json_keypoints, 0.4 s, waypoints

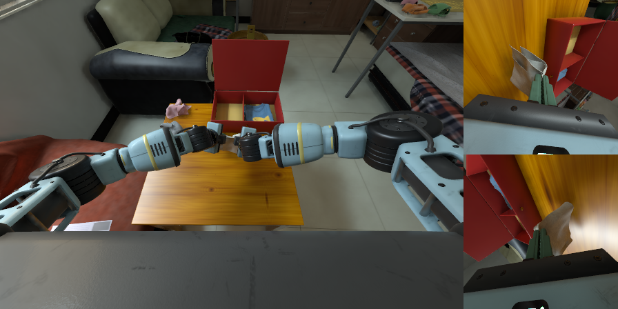R 617 -47 683, 70 7 -71, -71 18 -68, 2. L 632 40 683, 63 -29 -72, 70 -18 69, 3. Base. Head 0 58. Camera 207 0 1217, 53 0 -85, 0 -100 0
{"right": {"points": [533.1, -55.6, 768.0, 625.1, -48.6, 690.5, 609.7, -44.6, 675.6]}, "left": {"points": [556.5, 75.6, 769.6, 640.2, 38.3, 691.2, 624.3, 42.4, 675.6]}, "base": [0.0, 0.0, 0.000], "head": [-0.001, 1.014]}

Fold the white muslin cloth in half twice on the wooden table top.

{"right": {"points": [550.9, -70.7, 749.5, 652.8, -52.6, 687.9, 639.6, -51.7, 670.2]}, "left": {"points": [550.6, 64.2, 749.8, 650.9, 38.9, 688.0, 638.1, 39.5, 670.7]}, "base": [-0.1, 0.1, 0.000]}
